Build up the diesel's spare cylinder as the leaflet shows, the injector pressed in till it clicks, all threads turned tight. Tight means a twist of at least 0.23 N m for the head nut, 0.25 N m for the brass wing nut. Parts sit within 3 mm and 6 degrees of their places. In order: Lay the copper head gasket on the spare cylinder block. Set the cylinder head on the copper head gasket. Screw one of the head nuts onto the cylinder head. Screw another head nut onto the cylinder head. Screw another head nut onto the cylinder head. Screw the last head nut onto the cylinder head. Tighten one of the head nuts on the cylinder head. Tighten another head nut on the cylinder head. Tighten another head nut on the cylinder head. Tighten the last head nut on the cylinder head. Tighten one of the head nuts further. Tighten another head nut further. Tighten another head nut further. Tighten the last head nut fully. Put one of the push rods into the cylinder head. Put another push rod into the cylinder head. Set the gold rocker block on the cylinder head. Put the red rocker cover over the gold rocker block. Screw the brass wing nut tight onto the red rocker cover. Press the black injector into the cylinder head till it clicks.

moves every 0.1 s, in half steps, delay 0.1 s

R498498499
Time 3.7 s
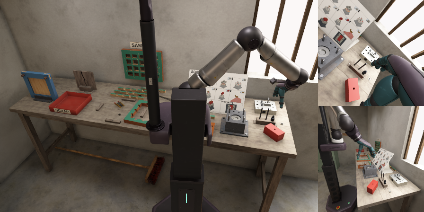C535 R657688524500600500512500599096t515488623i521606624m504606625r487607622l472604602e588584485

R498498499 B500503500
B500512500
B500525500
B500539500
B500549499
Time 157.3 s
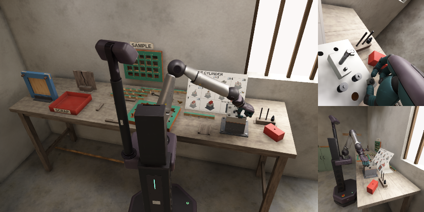C535 R622731543500600501598500519012t516529607i518567608m506545564r490542557l478541552e517641542

R500452507500480500500t501500500m500500506l501499504
R503454514500462500500m500500505r500500504l500500503
R507464520500444500500r500500502
R508478526500432500500r500500502l500500502
R508486530500426500500
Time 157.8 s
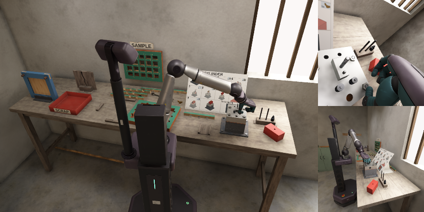C535 R623723545500600500593500537013t517527607i517567608m506543574r490540565l478540557e517639539

R508490530501424498500i500500499
R508492530501424498500l501499501
R508492530501424498500
R508492530502424501500
R508492530502424501500
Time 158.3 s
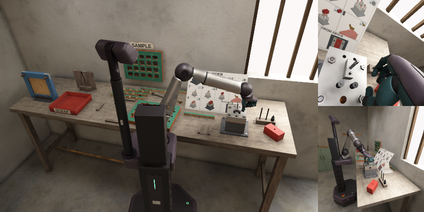C535 R625721551500600500560500580013t517527607i517567607m506543574r490540566l479539559e527642532

R509492528502426501500e569546494
R508492530501426498500e568552499
R508492530501426498500
R507494532500424500500
R506502529500424500500
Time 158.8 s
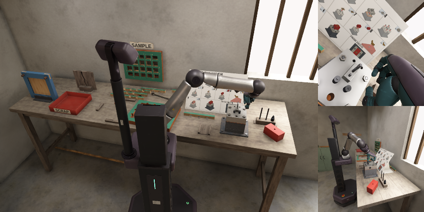C535 R627719558501600500508500600013t517527607i517567607m506543574r490540566l479539559e542652531

R507516527500428500500
R504540521500446500500
R502560513502468501500
R498560503
R497546501500496500500
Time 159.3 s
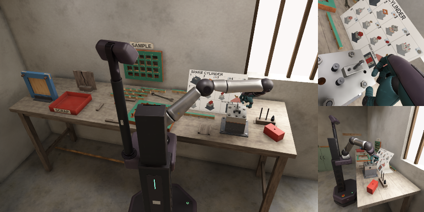C535 R629725564500600500462500593013t517527607i517567607m506543574r490540566l479539559e555667531

R498524499
R498510499
R498502499500500500500
hold
hold
